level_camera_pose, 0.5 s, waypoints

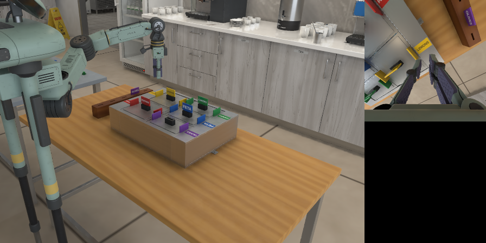R -112 531 1606, 1 100 0, -19 0 98, 18. Base. Camera 750, 1 44 90, 100 -2 0
R472633651501600500481500598018 B500500500

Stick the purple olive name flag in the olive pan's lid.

R437649682500600500430500572018
